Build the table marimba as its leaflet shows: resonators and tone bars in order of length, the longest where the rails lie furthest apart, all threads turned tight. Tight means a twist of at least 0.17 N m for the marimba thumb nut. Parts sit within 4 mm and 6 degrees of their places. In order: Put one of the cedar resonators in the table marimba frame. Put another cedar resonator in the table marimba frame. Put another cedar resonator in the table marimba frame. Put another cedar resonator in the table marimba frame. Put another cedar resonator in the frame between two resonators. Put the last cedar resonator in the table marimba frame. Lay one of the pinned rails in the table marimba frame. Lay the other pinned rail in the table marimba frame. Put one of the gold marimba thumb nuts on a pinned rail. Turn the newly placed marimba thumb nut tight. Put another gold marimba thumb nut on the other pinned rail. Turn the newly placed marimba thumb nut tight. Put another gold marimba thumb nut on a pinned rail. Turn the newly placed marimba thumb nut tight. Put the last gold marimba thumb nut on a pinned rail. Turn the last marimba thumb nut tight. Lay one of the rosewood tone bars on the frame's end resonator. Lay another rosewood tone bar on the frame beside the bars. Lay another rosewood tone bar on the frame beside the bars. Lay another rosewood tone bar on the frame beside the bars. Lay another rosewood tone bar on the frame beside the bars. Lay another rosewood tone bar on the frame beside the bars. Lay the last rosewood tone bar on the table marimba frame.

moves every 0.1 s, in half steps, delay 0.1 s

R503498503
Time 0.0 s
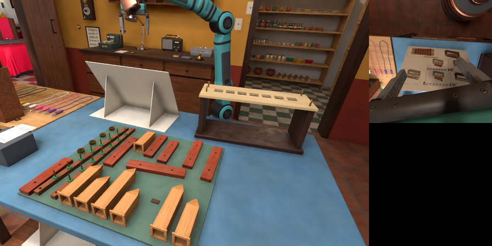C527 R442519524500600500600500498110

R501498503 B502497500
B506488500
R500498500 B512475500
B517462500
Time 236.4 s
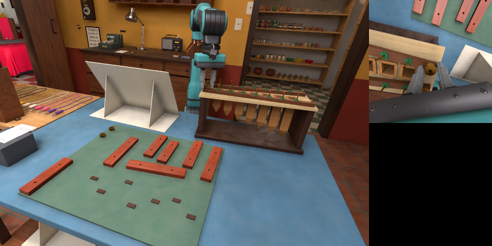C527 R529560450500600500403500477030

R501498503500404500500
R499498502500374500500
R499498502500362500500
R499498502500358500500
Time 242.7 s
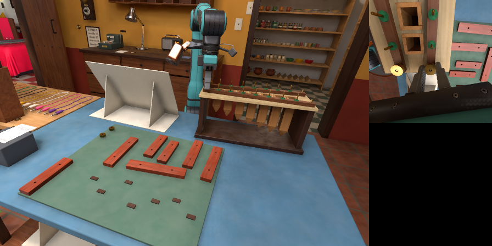C527 R529560450500600500488500401023

R501498503502642501500
R501498503500642500500
R501498503500632500500
R501498503500594500500
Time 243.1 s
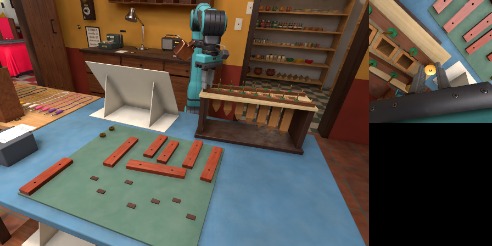C527 R529560450500600500420500440023

hold
hold
hold
hold
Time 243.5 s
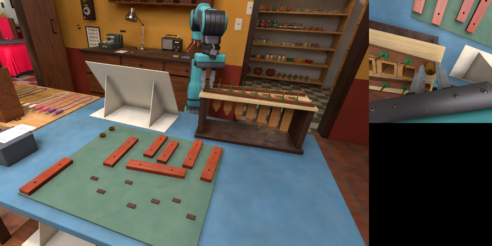C527 R529560450500600500403500477023

R499498502501500498510
R499498502500500500507
hold
R499498502500472500500
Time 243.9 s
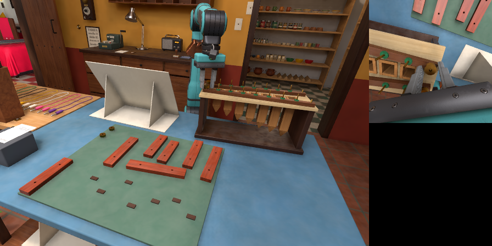C527 R529560450500600500403500477031

R501498503500430500500
R501498503500388500500
R502498501500366500500
R499498502500360500500
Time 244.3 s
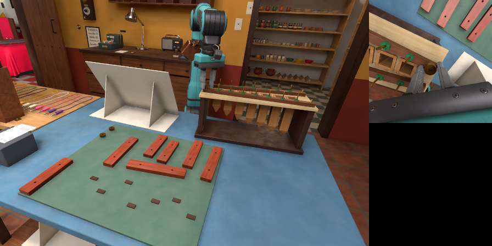C527 R529560450500600500414500449030

R499498502500358500500
R499498502500358500500
R499498502498358499500
R499498502498358499500
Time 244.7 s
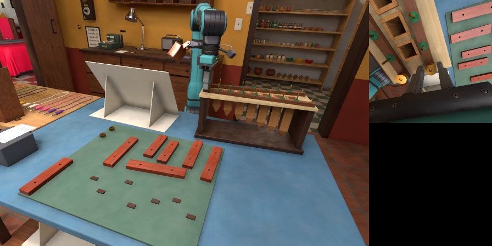C527 R529560450500600501476501403030

R499496502498358499500
R501496503497358501500
R501498503498358499500
R501498503498358499500
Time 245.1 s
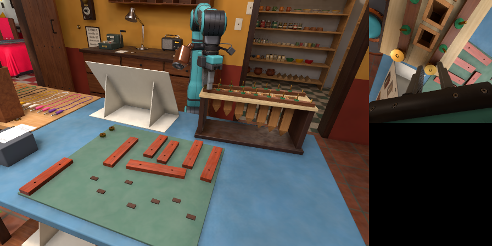C527 R529560450500600501553500415030

R499498502500358500500
R499498502500358500500
R499498502500358500500
R499498502498358499500
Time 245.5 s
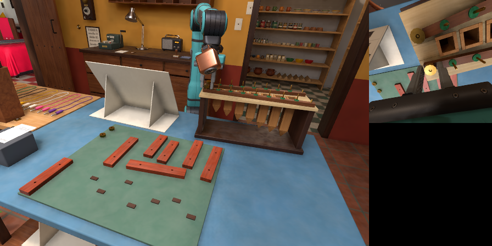C527 R529560450500600500598501480030

R499498502499358497500
R499498502501358498500
R499498502500358500500
R499498502500358500500
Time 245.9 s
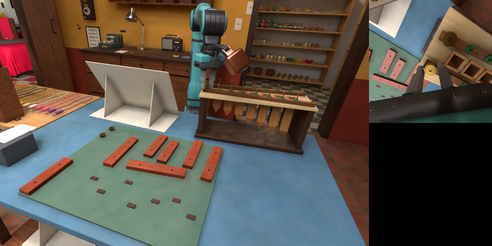C527 R529560450500600500582500557030

R499498502500358500500
R499498502502358501500
R500498500502358501500
R501498503502358501500
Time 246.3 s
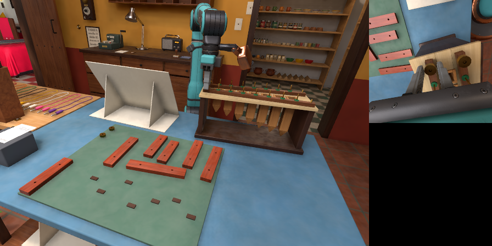C527 R529560450500600499516501599030

R501498503501358498500
R501498503500358500500
R499498502500374500500
R499498502502414501500
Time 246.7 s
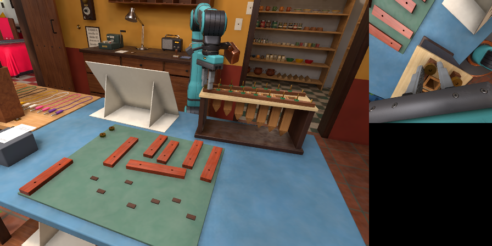C527 R529560450500600500440501580030

hold
hold
hold
hold
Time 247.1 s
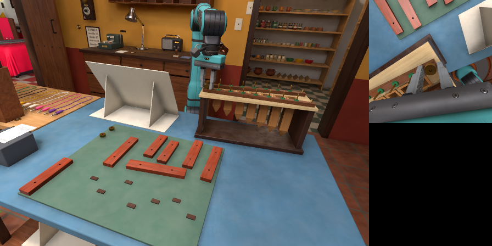C527 R529560450500600500415500552030

R499498502498500499494
hold
R499498502500500500494
hold
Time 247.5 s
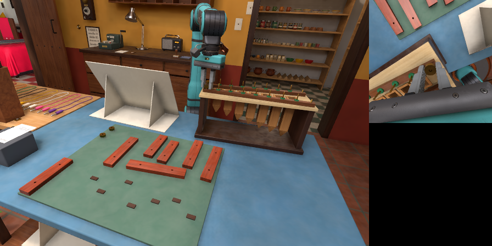C527 R529560450500600500415500552024

R499498502500504500494
R499498502500538500500
R499498502500582500500
R499498502500622500500
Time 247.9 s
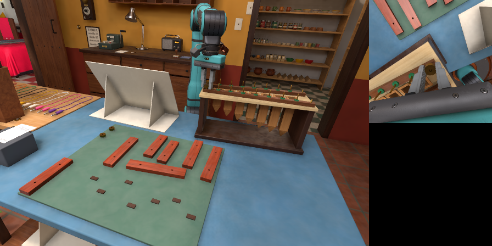C527 R529560450500600500417500556023

R499498502500640500500
R499498502500646500500
R499498502500646500500
R499498502500646500500
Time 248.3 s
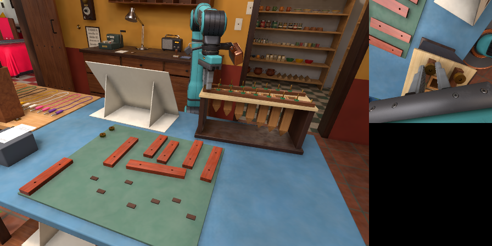C527 R529560450500600500475500597023

R499498502500646500500
R499498502500646500500
R499498502500646500500
R499498502500648500500
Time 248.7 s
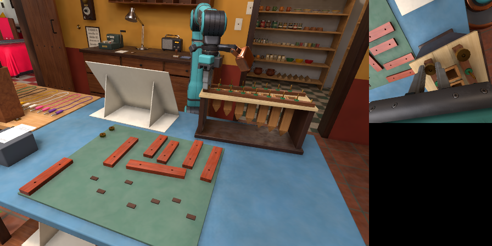C527 R529560450500600500554500584023

R499498502500648500500
R499498502500648500500
R499498502500646500500
R499498502500646500500
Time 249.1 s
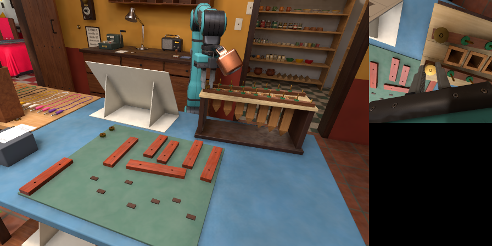C527 R529560450500600500599500516023

R499498502500646500500
R499498502500646500500
R499498502500646500500
R499498502502648501500
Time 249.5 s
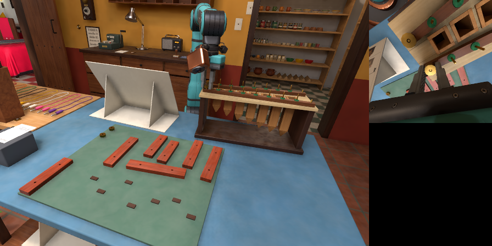C527 R529560450500600500579499439023

R499498502502648501500
R499498502502648501500
R499498502502646501500
R499498502502646501500
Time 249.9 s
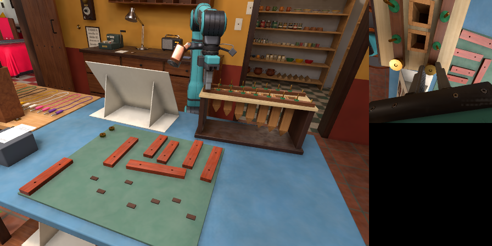C527 R529560450500600500508500400023

R501498503500646500500
R501498503500612500500
R501498503500568500500
hold
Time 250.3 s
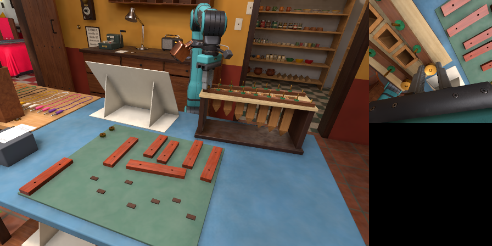C527 R529560450500600499435499424025

hold
hold
hold
R499498502500500500510
R499498502500500500508
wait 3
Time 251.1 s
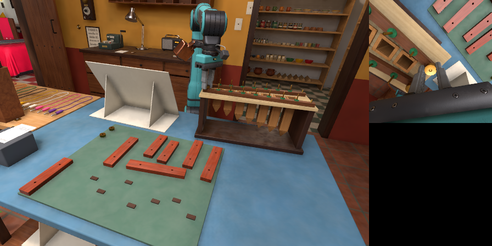C527 R529560450500600500426500433023

hold
hold
hold
R499488502500498500500
R494464500500496500500
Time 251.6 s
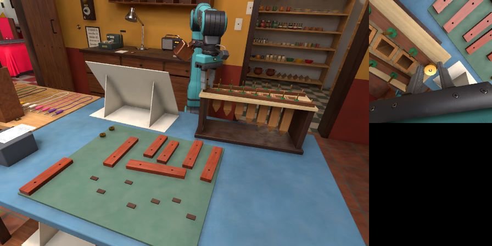C527 R529560450500600500426500432031

R477448498500488500500
R447454492500476500500
R421474488500464500503
R403498483500454500500
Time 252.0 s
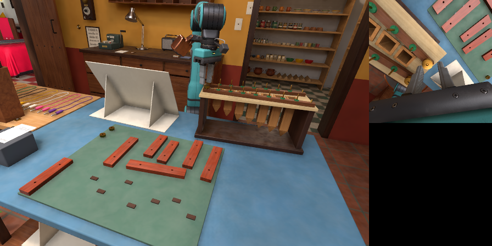C527 R526554449500600500430500428031

R397512483500452500500
R395520482500450500500
R393522482499450502500
R393524482499450502500
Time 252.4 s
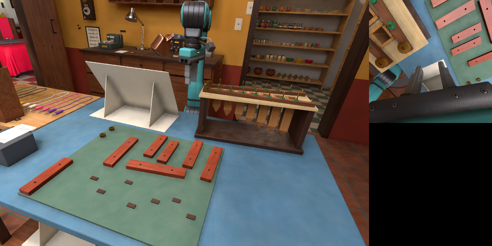C527 R510555446501600500451501413034

R393526482499450502500
R395528482499450502500
R396530480499450502500
R396532480499452502500
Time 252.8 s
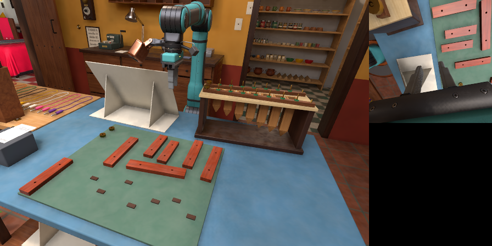C527 R493560443501600500478501403034

R394534480499452502500
R394538480499452502500
R396542480497450501500
R396546480497450501500
